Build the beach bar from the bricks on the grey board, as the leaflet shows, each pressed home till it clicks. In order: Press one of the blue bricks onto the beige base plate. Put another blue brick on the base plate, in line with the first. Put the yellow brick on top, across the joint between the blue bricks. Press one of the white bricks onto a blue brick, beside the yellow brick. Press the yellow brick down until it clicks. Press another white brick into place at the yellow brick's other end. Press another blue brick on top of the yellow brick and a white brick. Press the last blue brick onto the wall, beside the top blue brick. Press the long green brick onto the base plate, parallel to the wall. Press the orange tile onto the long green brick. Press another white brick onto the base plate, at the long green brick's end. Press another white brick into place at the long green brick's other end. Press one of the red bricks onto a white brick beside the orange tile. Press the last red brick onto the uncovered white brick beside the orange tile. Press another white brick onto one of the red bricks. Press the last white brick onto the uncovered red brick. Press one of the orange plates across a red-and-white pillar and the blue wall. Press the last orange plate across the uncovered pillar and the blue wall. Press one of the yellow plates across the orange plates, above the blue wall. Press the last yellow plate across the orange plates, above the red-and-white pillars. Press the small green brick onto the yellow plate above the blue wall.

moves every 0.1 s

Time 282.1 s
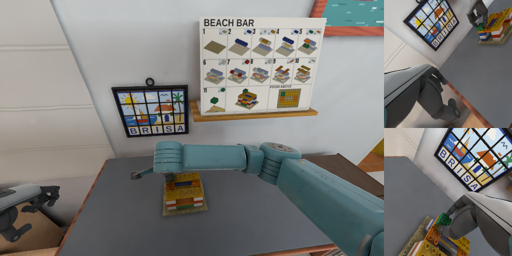C535 R480611332499600500488500599014t515526624i515567625m506545563e556573311 L403601291500600500485500401026t516482606i517425608m506456574e368547202 E484534

R500509500t503524492i503476491
R501512500i504476491
R501513500t503525492
hold
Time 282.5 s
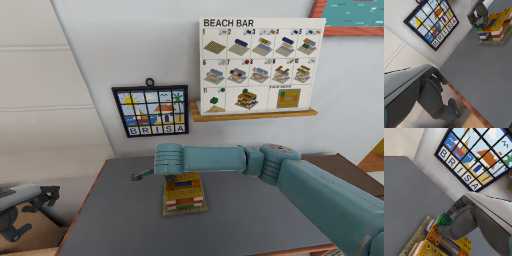C535 R480612332499600501488499599014t515526624i515566625m506545563e556574311 L403601291500600500485500401026t516482606i517425608m506456574e368547202 E484534

hold
R501507500
R501504500
R500503500
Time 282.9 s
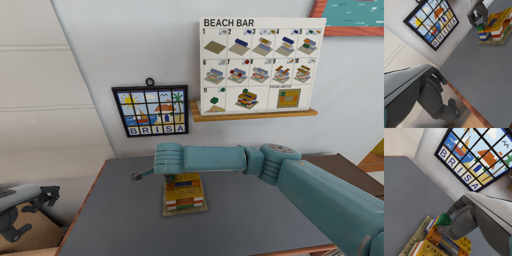C535 R480612332499600500488500599015t515526624i515566625m506545563e556573311 L403601291500600500485500401026t516482606i517425608m506456574e368547202 E484534

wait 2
Rt501513497i502488497
R500503500t500501500i500499500
R500502500t500499500i500501500
R500500500t500498500i500501500
R501497499t500498500i500502500
R501492500t500498500i500502500
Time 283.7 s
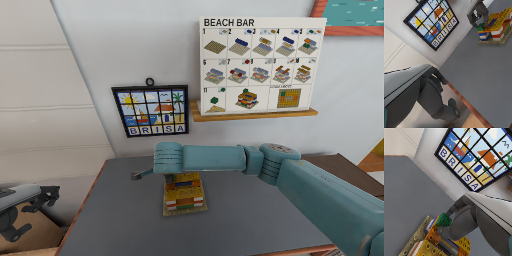C535 R480611331500600500488500599019t515523624i515569625m506545563e556573311 L404601291500600500485500401026t516482606i517425608m506456574e368547202 E484534

R503485501t500492500i500509500m500499504e502489504
R508481502t500487500i500515500m500500506
R519481505t500484500i500517500m500500506
R530484509t500489500m500500506
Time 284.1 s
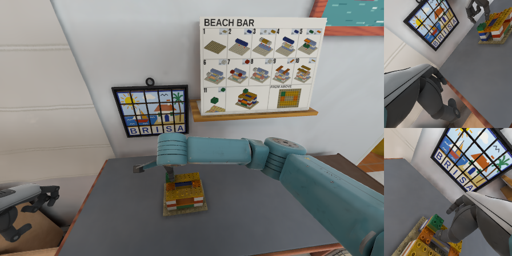C535 R482606332499600500488500599032t515514624i515579625m506544567e560569313 L404601291500600500485500401026t516482606i517425608m506456574e368547202 E484534

R540487512m500499505
R545489513
R546491513m500500502
R542492512m500500501e541490492
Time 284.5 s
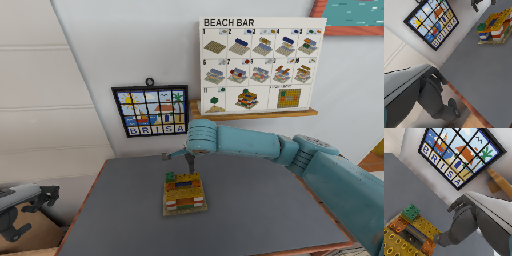C535 R501600337499600500488500599045t515506624i515588625m506543573e577567311 L403601291500600500485500401026t516482606i517425608m506456574e368547202 E484534

R532494510500500499500
R520496507m500500501
R509498503
hold
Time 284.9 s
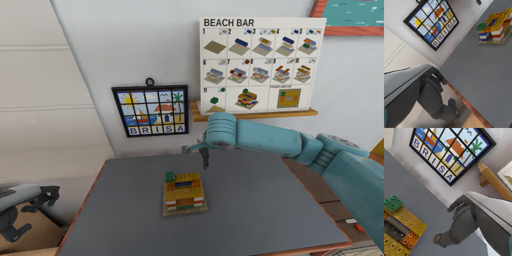C535 R511598340500600500488500599045t515506624i515588625m506543574e586564309 L403601291500600500485500401026t516482606i517425608m506456574e368547202 E484534

hold
hold
hold
hold
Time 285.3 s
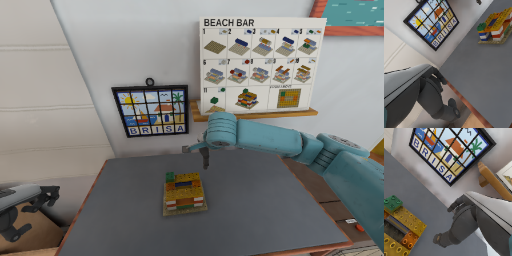C535 R511598340500600500488500599045t515506624i515588625m506543574e586564309 L403601291500600500485500401026t516482606i517425608m506456574e368547202 E484534

hold
hold
hold
hold
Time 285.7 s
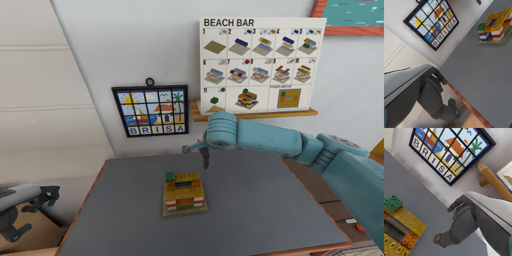C535 R511598340500600500488500599045t515506624i515588625m506543574e586564309 L403601291500600500485500401026t516482606i517425608m506456574e368547202 E484534

done
